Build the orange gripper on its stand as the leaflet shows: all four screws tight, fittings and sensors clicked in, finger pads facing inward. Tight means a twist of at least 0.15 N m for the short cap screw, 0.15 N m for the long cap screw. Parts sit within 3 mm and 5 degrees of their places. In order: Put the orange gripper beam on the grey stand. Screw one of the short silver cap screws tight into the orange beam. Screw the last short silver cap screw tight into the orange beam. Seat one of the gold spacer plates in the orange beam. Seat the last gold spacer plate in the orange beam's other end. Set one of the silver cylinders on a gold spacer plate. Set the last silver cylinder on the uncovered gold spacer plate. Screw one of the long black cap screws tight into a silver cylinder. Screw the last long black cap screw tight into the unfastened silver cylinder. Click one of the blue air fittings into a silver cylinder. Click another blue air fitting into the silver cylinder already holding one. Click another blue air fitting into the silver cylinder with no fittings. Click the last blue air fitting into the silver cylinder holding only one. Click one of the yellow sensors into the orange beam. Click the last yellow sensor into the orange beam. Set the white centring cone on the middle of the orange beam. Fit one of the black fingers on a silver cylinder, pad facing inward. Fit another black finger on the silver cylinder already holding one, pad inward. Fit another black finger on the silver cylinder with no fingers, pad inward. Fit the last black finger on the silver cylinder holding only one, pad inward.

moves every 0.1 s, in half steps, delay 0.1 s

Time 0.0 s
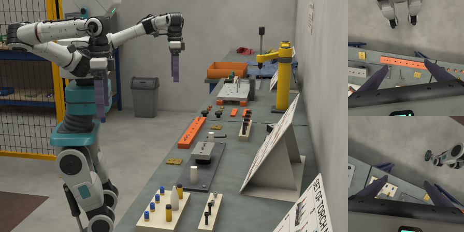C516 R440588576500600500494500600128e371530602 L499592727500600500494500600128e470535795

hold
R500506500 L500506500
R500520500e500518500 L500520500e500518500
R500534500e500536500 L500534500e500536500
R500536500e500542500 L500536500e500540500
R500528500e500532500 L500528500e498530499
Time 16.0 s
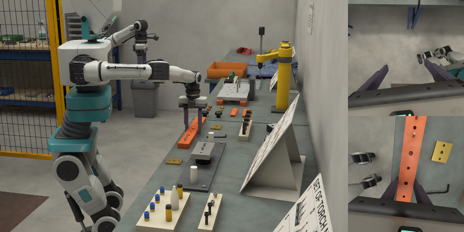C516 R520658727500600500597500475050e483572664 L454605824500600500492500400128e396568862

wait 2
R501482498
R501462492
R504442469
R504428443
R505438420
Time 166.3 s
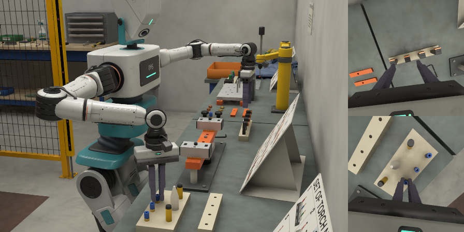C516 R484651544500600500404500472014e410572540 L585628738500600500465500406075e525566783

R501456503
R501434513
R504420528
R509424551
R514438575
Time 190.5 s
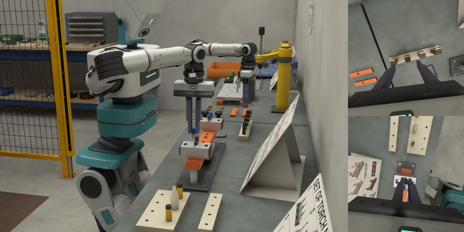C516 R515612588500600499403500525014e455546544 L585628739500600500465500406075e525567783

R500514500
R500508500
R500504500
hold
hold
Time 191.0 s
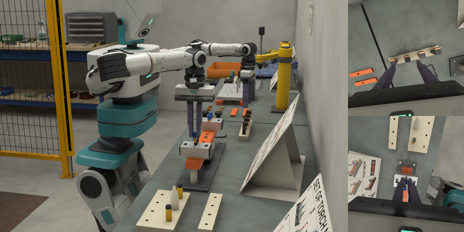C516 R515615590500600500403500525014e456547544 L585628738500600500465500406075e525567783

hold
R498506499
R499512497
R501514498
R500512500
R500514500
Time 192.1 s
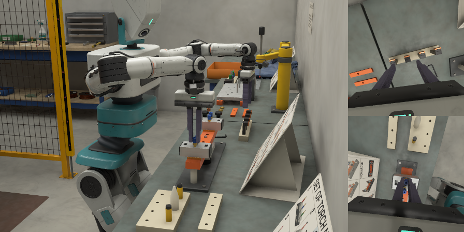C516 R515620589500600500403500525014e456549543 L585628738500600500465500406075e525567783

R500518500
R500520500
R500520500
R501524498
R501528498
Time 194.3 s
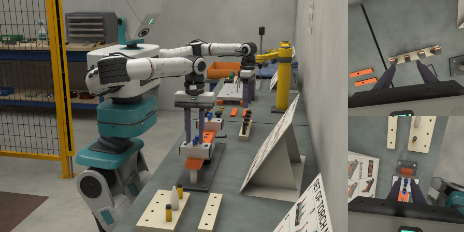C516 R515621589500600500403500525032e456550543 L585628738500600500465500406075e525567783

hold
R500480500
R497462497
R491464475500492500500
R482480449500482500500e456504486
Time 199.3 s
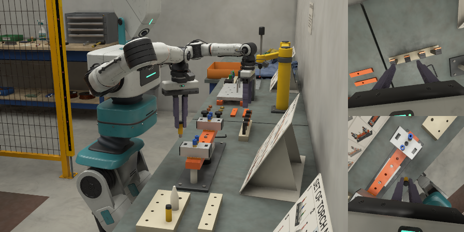C516 R505617626500600499404499472017e476539558 L585628738500600500465500406075e525567783

R573494580503502499500
R577494575
R577502571
R570512566
R551524545
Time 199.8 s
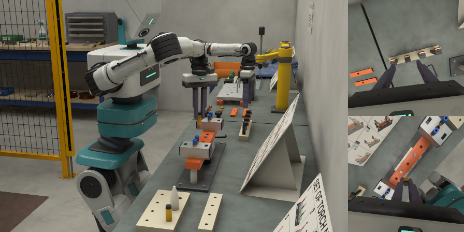C516 R524616647499600499404499473017e494538580 L585628738501600500465500406075e525567783

R528530522
R511524509
R504516502
R502508501
R500504500
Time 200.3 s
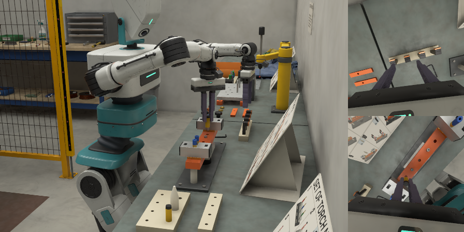C516 R531622654500600500404500473017e499542587 L585628738500600500465500406075e525567783

R500502500
hold
hold
R500506500
R498512499
R498514499e500498504
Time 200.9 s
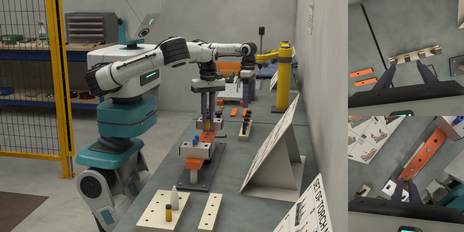C516 R532623654500600500404500473017e499543587 L585628738500600500465500406075e525567783

R500512500
R500512500
R500512500
R500508500
hold
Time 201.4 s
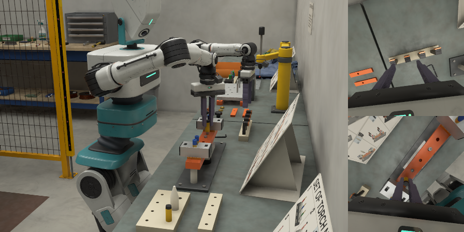C516 R531626654500600500404500473017e500543588 L585628738500600500465500406075e525567783

hold
hold
R500510500
R500522500
R500522500
R500516500
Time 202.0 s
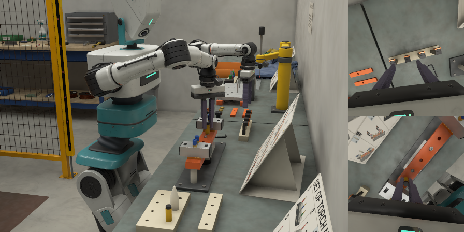C516 R531629654500600500404500473017e500544588 L585628738500600500465500406075e525567783

R500520500
R500522500
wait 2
R500516500
R500510500
R500502500
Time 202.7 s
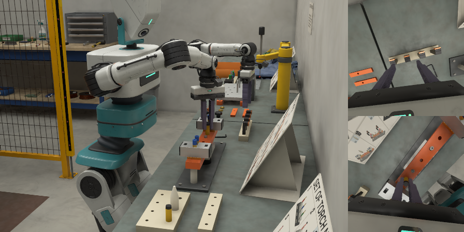C516 R531629654500600500404500473017e500545588 L585628738501600500465500406075e525567783

R500496500
hold
hold
R500496500500500500518
hold
hold
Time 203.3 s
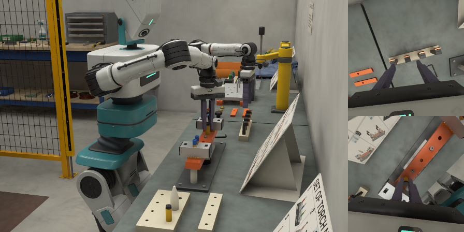C516 R531629654500600500404500473017e500544588 L585628738500600500465500406075e525567783

hold
hold
hold
hold
R500480500
R497460497
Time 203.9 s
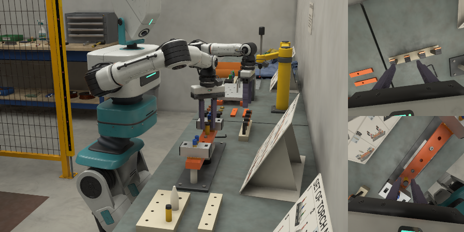C516 R531628654500600500404500473035e500544588 L585628738500600500465500406075e525567783

R485448483
R472448464
R452466443
R439488427
R434502420499500502500
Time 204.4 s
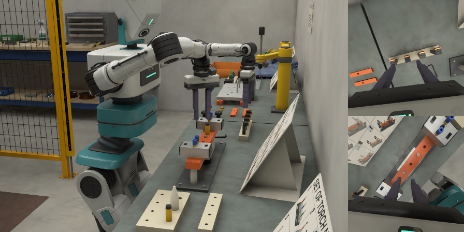C516 R523617644501600500404501473035e493538579 L585628738500600500465500406075e525567783

R434508418
R437512417
R440514416
R441514413
R446514410
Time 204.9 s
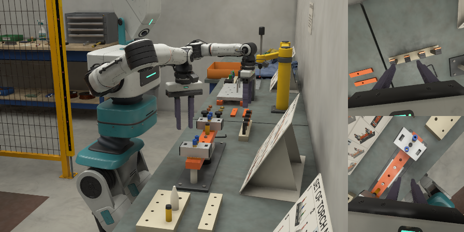C516 R506619621501600500404501473035e474540556 L585628738500600500465500406075e525567783

R452514408
R455514405e396536448
R460514403
R467514402
R473514400
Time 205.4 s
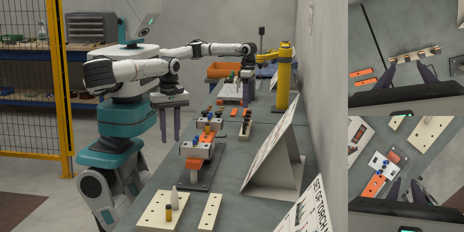C516 R493623595501600501404501473035e446551540 L585628738500600500465500406075e525566783

R476514397
R483514395
R490514394
R495512394
R499512393
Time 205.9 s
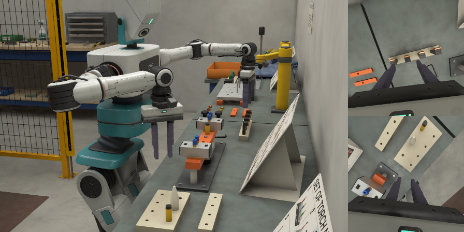C516 R488626567500600501404500473035e420565537 L585628738500600500465500406075e525566783

R503514393
R508514393
R512514392
R516514394
R517518397
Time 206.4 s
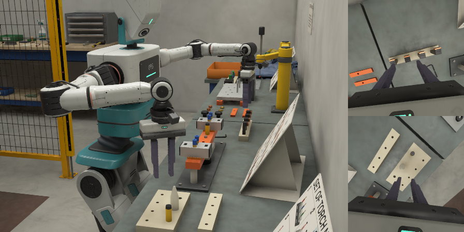C516 R490630538500600501404500473035e414569538 L585628738500600500465500406075e525566783

R516528400
R513546417
R510560439e523494497 Le498500499
R508556466
R504542486
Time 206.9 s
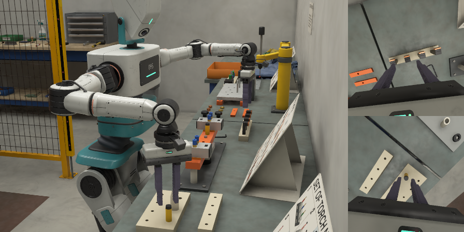C516 R493641517500600501404500473035e421567537 L585628738500600500465500406075e525566783

R502528496498498499500
R501516498
R500508500
R500504500
hold
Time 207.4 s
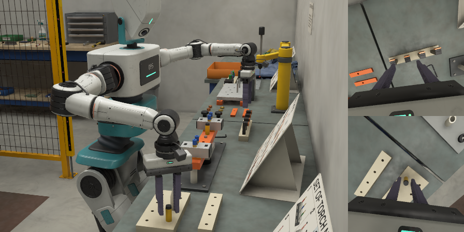C516 R493647516500600500404500472035e422568537 L585628738500600500465500406075e525566783

hold
hold
R500500500500500500465
hold
hold
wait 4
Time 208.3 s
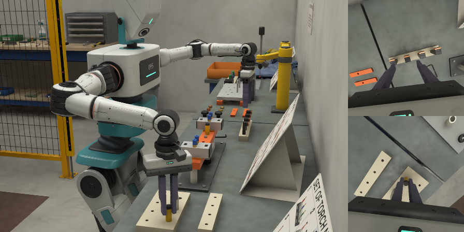C516 R493647516500600500404500472017e422568537 L585628738500600500465500406075e525566783

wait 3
R500480500
R502458501
R502438505
R505422515
R511418537
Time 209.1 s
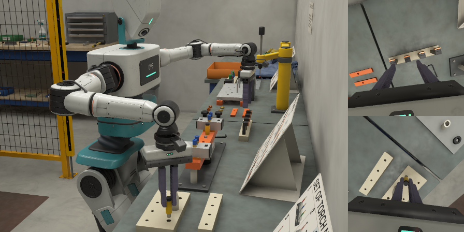C516 R493639517500600500404500472017e421567537 L585628738500600500465500406075e525566783

R515424556
R521442574
R525458586e522476500
R527468591
R526470593
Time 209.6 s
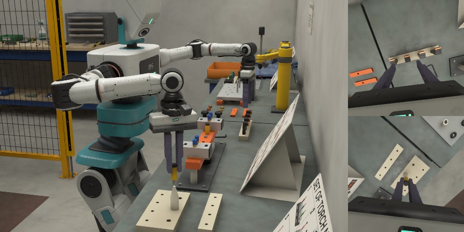C516 R498620533500600499404500472017e424563537 L585628738500600500465500406075e525567783

R525474595
R528474594
R528474594
R528472594e552462511
R528472594e555458514
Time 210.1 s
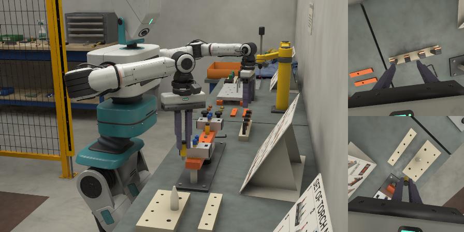C516 R506613560500600499404500472017e435556538 L585628738500600500465500406075e525567783

R526472593e558460518
R526472593e562460524
R528472594e564460529
R528474594e566460534
R528480594
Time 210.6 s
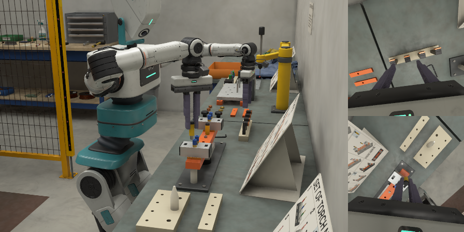C516 R513605586500600499404500472017e452544544 L585628738500600500465500406075e525567783

R526506589
R521538578
R514564554
R510578528
R504566510
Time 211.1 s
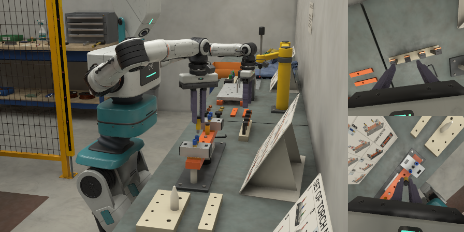C516 R519610608500600499404499472017e469540553 L585628738500600500465500406075e525567783

R500546504
R500526500
R499514497500502500500e499498502
R500506500
R500502500
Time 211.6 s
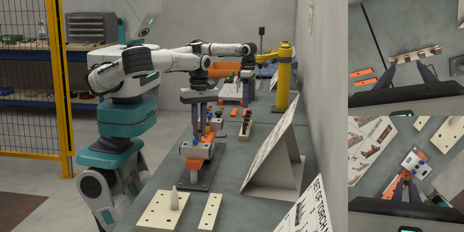C516 R520622610500600500404500473017e472544553 L585628738500600500465500406075e525567783

hold
hold
R500500500
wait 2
R500506500
R500510500
